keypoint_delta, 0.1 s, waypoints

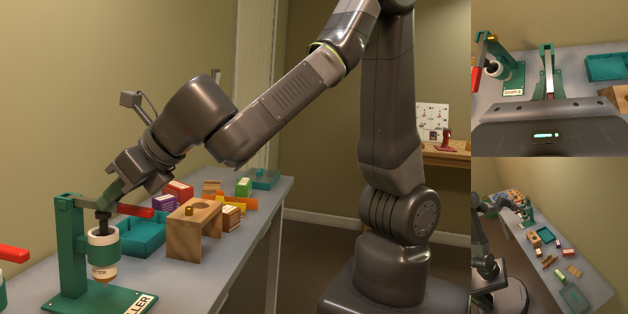R -195 213 572, -67 71 22, 31 0 95, 14. Base. Camera 410, 1 23 97, 100 -4 0

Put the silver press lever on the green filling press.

R492503501505500514496500488 B500500500
